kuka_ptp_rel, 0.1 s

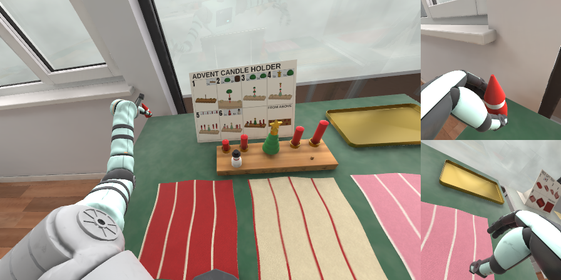R joints 58 91 -41 108 94 -64 64, 564 -347 157, 1 18 -98, 100 -6 0, 54, tips 13 6 105, 18 73 106, 4 73 105. L joints 29 48 45 69 35 -72 82, 509 754 89, 64 1 -76, 0 -100 -1, 29, tips 13 -17 104, 18 -58 105, 4 -59 105. Torso joints 158. Base. Head 36 34. Camera 190 53 513, 52 49 -70, 57 -81 -14

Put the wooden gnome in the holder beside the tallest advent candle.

R: GRIP(54.2)
L: PTP_REL {A1 -1.60, A2 -1.36, A3 1.44, A4 5.13, A5 2.70, A6 -3.94, A7 0.73}
L: GRIP(14.2)
